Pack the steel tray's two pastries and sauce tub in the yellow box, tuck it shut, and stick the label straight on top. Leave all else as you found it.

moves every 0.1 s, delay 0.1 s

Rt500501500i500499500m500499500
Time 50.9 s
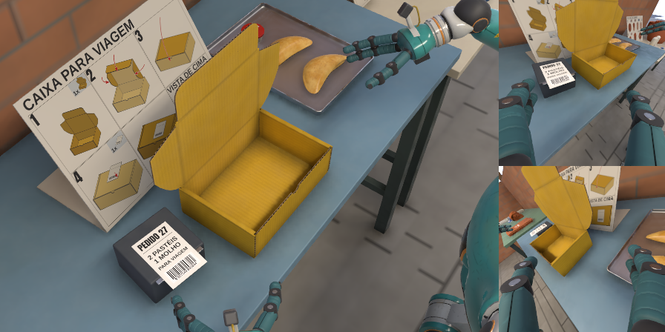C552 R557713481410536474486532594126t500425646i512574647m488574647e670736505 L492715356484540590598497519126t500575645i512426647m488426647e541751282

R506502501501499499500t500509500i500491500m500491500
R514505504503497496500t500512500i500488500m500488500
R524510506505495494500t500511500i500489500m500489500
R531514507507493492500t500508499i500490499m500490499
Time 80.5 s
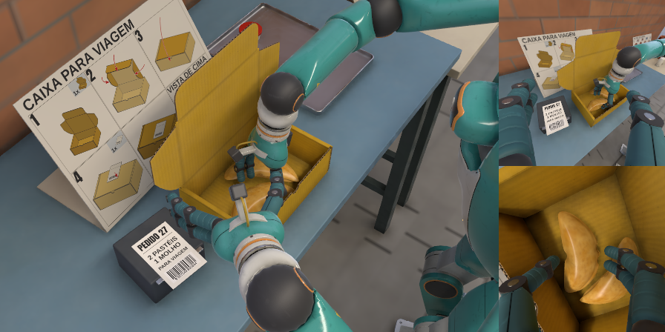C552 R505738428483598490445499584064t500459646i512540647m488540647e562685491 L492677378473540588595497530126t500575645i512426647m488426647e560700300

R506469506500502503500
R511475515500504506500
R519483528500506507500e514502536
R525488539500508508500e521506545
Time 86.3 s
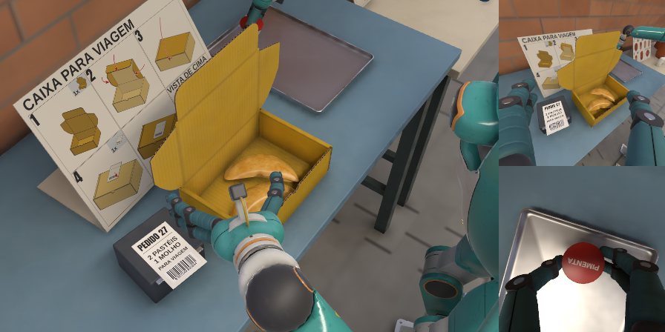C552 R502740551468594509529500596047t500468645i512532647m488532647e597680539 L492677377473540588595497530126t500575645i512426647m488426647e560700300

R518483463498498503500
R522486456499497503500
R524487454499497502500
R524487453499497502500
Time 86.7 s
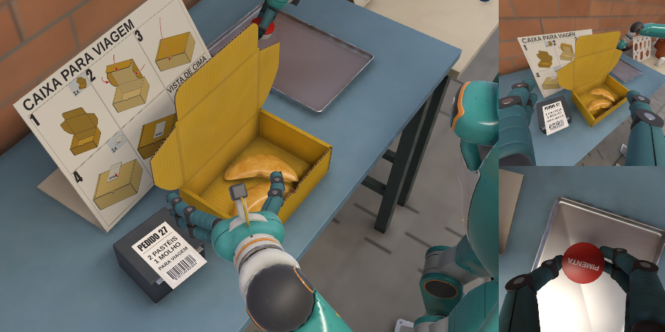C552 R510733535463593507526503597047t500468645i512532647m488532647e607678545 L492677378474540588595497530126t500575645i512426647m488426647e560700300

R523486453499497502500e512500505
R522487453499498501500
R522488454499498501500
R520488453499497501500
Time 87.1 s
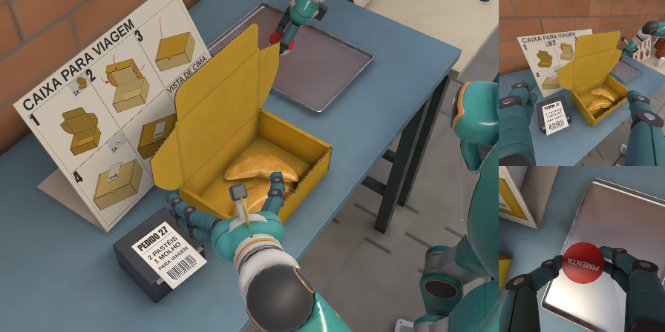C552 R521727514460591505522505597047t500468645i512532647m488532647e610678546 L492677378474540588595497530126t500575645i512426647m488426647e560700300

R518489451499497501500
R514490449499497501500
R509491448499497501500
R504492447500497500500
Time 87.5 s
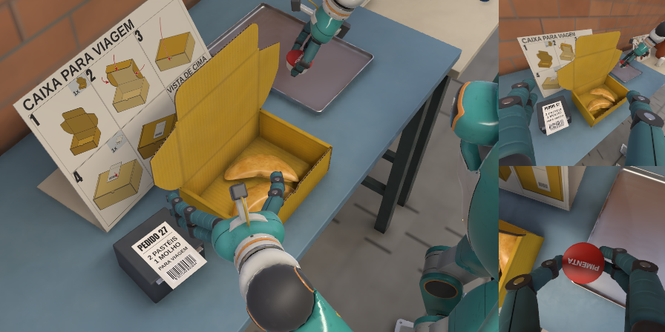C552 R528722493457590502518506598047t500468645i512532647m488532647e604680543 L493677378473540588595497530126t500575645i512426647m488426647e560700300

R499494447500497499500
R492495448500496499500
R486498449500496499500
R479500451500497499500
